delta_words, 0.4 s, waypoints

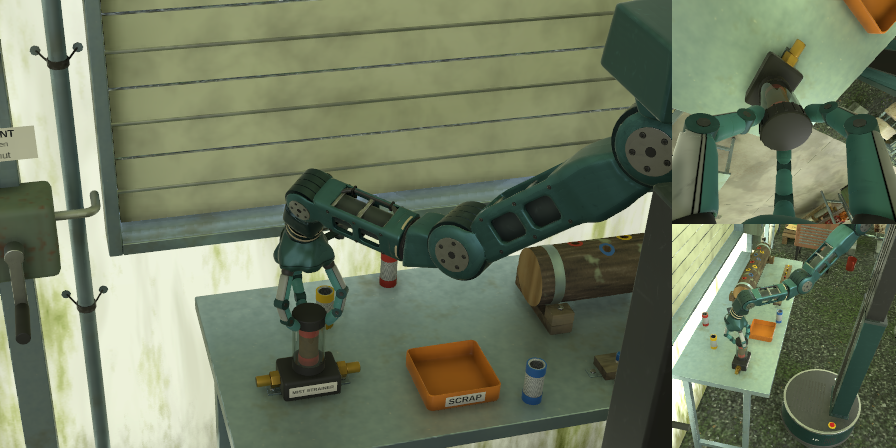R -18 1106 1474, 8 98 -19, 31 -21 -93, 48, tips 0 -32 151, 29 17 152, -28 16 152. Base. Camera 1254, 1 53 85, 100 -2 0

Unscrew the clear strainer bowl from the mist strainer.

R left 1 up 1 near 1 ccw 28 tipleft 1 close 14t500540478i451472461m547473461 B500500500
